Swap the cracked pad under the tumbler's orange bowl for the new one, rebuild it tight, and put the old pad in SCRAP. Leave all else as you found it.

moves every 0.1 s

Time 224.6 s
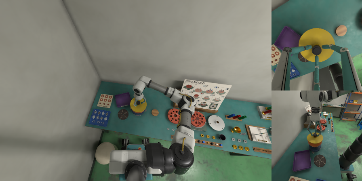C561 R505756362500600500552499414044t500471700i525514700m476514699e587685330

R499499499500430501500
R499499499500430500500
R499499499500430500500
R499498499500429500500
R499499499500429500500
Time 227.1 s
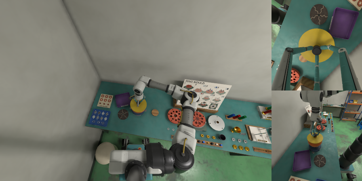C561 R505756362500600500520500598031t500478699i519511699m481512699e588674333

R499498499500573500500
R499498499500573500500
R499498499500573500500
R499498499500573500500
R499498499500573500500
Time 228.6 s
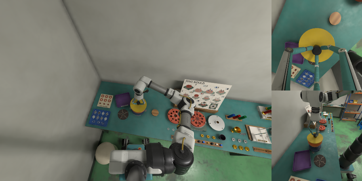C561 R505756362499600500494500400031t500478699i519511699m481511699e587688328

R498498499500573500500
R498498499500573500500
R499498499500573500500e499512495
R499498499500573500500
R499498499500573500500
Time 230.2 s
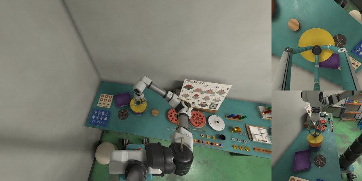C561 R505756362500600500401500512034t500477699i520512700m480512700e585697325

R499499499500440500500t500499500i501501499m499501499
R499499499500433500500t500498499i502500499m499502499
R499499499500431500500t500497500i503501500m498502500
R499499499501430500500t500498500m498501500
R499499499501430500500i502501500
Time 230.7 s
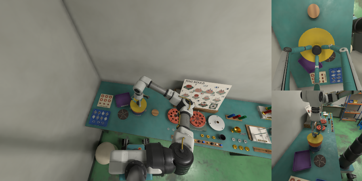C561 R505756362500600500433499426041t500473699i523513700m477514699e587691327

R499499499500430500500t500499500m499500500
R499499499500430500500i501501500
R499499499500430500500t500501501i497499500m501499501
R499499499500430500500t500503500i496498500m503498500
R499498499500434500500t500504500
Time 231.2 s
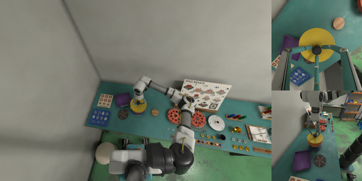C561 R505756362500600500525500403039t500474699i522513699m477513700e588685329

R499499499500454500500t500505500i496498500m504497500
R499499499500478500500i496498500m504498500
R499499499500508500500t500501500i499498500m501500500
R499499499500530500500t500507498i490492497m510495497
R499499499500544500500t500514495i481487493m519490493
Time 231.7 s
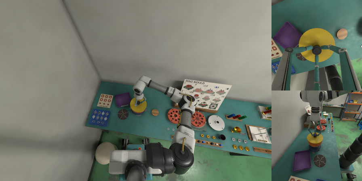C561 R505756362500600499549499413035t500476700i521512700m480512700e588684330

R499499499500549500500t500519494i475486490m524486491
R499499499500551500500t500518494i474489490m522484491
R499499499500549499500i473491490m519483491
R500499499500535499500m518482491
Ri472492490
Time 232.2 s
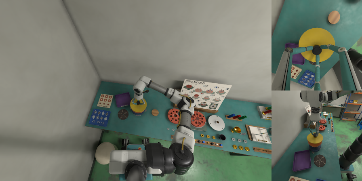C561 R505756362500600499485499401031t500478698i521509699m483514699e587687329

R500498498501508500500m518481492
Rt500516495i472493490
Ri471494490m517480491
R499499499500500500500
hold
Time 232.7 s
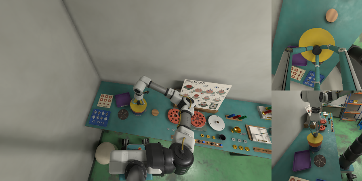C561 R505756362500600500479500402031t500478698i520510699m482513699e588688328

hold
hold
R499498499500520500500i472494490m518479491
R499498499500537500500
R499499499500536500500i471495490
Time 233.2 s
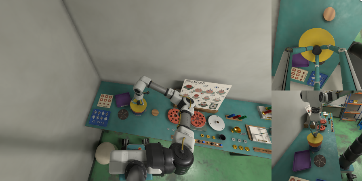C561 R505756362500600500464499407031t500478698i520510699m482512699e587689328

hold
hold
hold
Ri471496490m517478491
hold
R499498499500503500500t500508498i485497496m509489496
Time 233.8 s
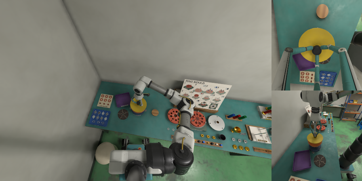C561 R505756362499600500448499415031t500478698i520510699m482512699e587690328

R499498499500504500500t500501500i500499500m501500500
R499498499500505500500t500499500i501501500m499500500
Rt500498500i501502500m498500500
Rt500498500m498500500
Rt500498500i501502500m498501500
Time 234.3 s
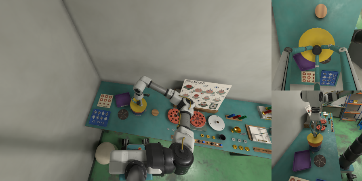C561 R505756362499600500444499417036t500476699i522511699m480514699e587690328

R499494498t500495500i505503500m496502500
R499486498t500489500i509506500m490504500
R495473498t500484500i513508500m486506500
R489460496500501499500t500482501i515510500m484508500
R476463491500502499500t500482501i516510500m484509500
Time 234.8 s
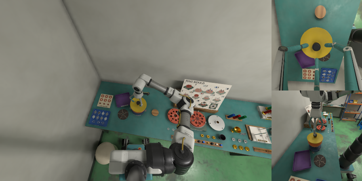C561 R503747361499600500443499418075t500455699i538521700m463522699e586687329

R460480485500503499500t500482500i516510500m484509500
R448503481500504500500t500482500i515509500m484509500
R441520479500504500500i511507500m488507500
R440529479500504500500m493504500
R441533478500504500500
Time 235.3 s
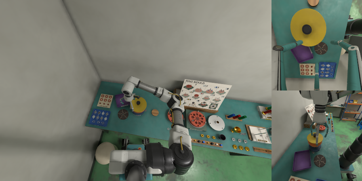C561 R485749355500600499440500420117t500435700i556532700m444533699e570690334

R445537480501504500500
R451544481501504500500
R460550485501504501500
R472555489500505501500
R483556493500505501500
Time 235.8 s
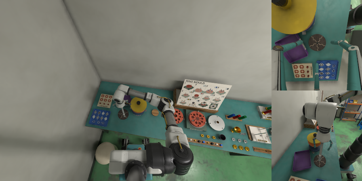C561 R466770348500600500434500425118t500435700i556533700m444533699e554699332

R492554496
R497552498501504500500
R499550499501504500500
R500545499501504500500
R500538499500504500500
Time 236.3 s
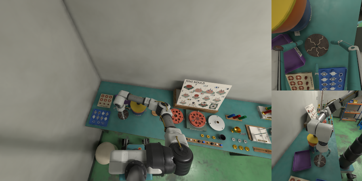C561 R465791347500600500430500429118t500435700i556533700m444533699e551708327

R499526499500504501500
R499515499
R499507499
hold
hold
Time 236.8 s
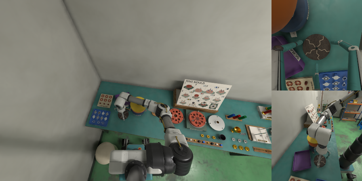C561 R465797347499600500428499431118t500435700i556533700m444533699e550711325

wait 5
R500500499
hold
hold
R499504500500500499500
R499508500
R499511500500499499500
R499509499
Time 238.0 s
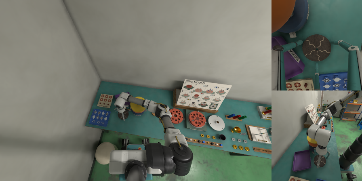C561 R465799348500600500428500431118t500435700i556533700m444533699e550712324

R499506499
hold
hold
hold
Rt500505500i496497500m505497500
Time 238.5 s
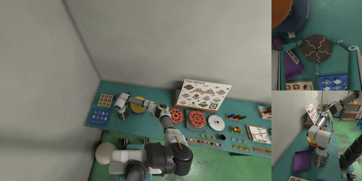C561 R465801347500600500429500430118t500435700i556533700m444533699e549712324

Rt500511500i491494500m510494500
Rt500511500i490494500m510494500
Rt500500499i499500500m501499500
Rt500505500i493496500m507496500
Rt500510500i488493500m512493500
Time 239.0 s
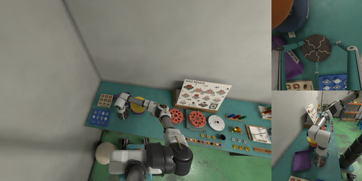C561 R465801348500600500429500430100t500443699i549528699m452528699e549712324

Rm513492500
Ri488493500
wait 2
Rt500514499i480489498m519489498
R500502500t500515499i479488498m521488498
Rt500516499i477487498m522487498
Rt500517498i476486497m524486497
R500500499t500519498i474485497m525485497
R500499499t500520498i473484496m527484496
R500497499t500521498i471483496m528483496
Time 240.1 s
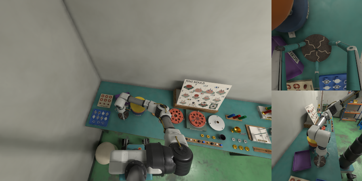C561 R465801348500600499429499430097t500446699i549528700m452528699e549712324

R500494499501501499500t500522498i470482496m530482496
R499490499501505500500t500523497i468482495m532482495
R499485501501510500500t500525497i467481494m533481494
R498477506500513500500t500526497i465480494m534480494
R498470515500515499500t500527496i464479493m536479493
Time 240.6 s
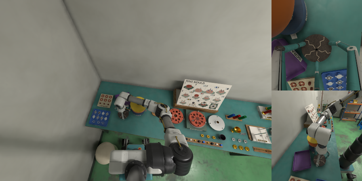C561 R465795349500600500422500438097t500446699i549528700m453528699e550711325

R497469532500515500500t500528496i462478493m537478493
R496474548500515500500t500529496i461477492m539477492
R496484561500515500500t500530496i459476492m540476492
R496493567500515500500t500532495i458475491m542475491
R495499567500515500500t500533495i456474490m543474490
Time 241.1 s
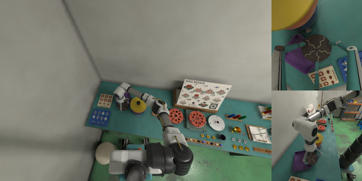C561 R464788367500600499411500454097t500447699i549529700m453528700e543704329

R495502563501515500500t500534495i455474490m545474490
R496502552501515500500t500535494i454473489m545473489
R497502538501514500500
R498502522501510500500
hold
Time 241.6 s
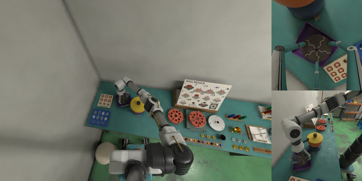C561 R463789388500600499404500473097t500447699i548529700m452528699e529696331

hold
R500500499
hold
R500499499501500500500
hold
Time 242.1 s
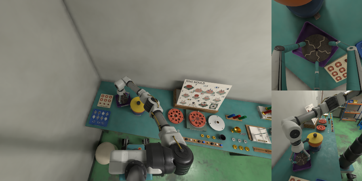C561 R463789389500600500403500475097t500447699i548529700m452528699e528696331

hold
hold
R500507499
R500515499
R500522499
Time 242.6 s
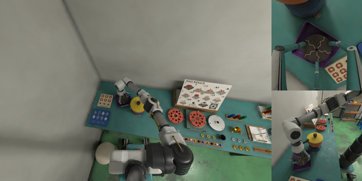C561 R463792389500600500403500475097t500447699i548529700m452528699e528697330

R500524499
R499520499
R499515498
R499508498
hold
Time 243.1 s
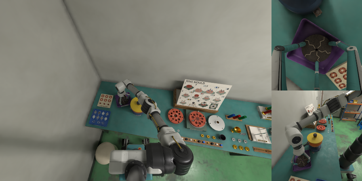C561 R463799389500600500403500475097t500447699i548529700m452528699e523698328

R500500499
R500500499
hold
hold
R500500499500498499500t500531496i459475491m541475491
R499500499500497499500t500515500i477486498m523486498
